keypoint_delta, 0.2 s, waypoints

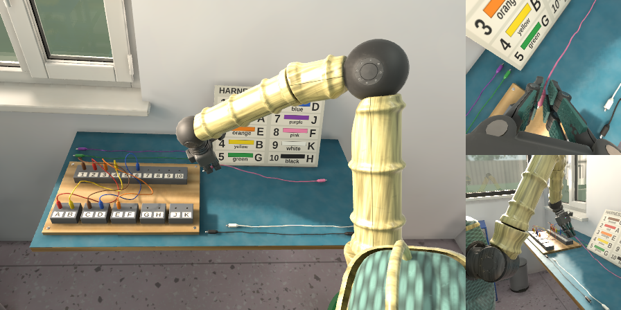R 7 806 785, 27 90 35, 37 24 -90, 11. Base. Camera 931, 7 69 72, 100 -10 0

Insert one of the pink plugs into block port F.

R445492450520476527518473551 B500500500
